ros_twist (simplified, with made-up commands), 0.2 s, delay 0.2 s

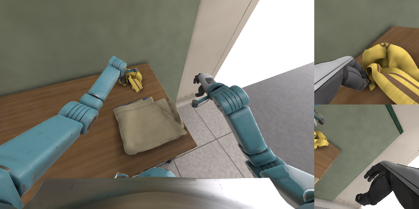R 519 -197 936, 42 0 -91, 91 1 42, 50, tips 15 14 125, 21 79 125, 4 80 125. L 691 224 816, 0 0 -100, -88 -47 0, 0, tips 12 -47 122, 21 -44 124, 4 -50 124. Base. Head 0 55. Camera 155 0 1314, 57 0 -82, 0 -100 0

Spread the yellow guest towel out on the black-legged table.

right_twist: {linear: {x: 0.000, y: 0.000, z: 0.000}, angular: {x: 0.00, y: 0.00, z: 0.00}}
right_gripper: {position: 0.050}
right_thumb: {thumb_x: 0.000, thumb_y: 0.000, thumb_z: 0.000}
right_index: {index_x: 0.000, index_y: 0.000, index_z: 0.000}
right_middle: {middle_x: 0.000, middle_y: 0.000, middle_z: 0.000}
left_twist: {linear: {x: -0.031, y: 0.029, z: 0.048}, angular: {x: 0.10, y: -0.17, z: -0.18}}
left_gripper: {position: 0.000}
left_thumb: {thumb_x: 0.000, thumb_y: 0.000, thumb_z: 0.000}
left_index: {index_x: 0.000, index_y: 0.000, index_z: 0.000}
left_middle: {middle_x: 0.000, middle_y: 0.000, middle_z: 0.000}
cmd_vel: {linear: {x: 0.000, y: 0.000}, angular: {z: 0.00}}
head: {pan: 0.00, tilt: 0.00}
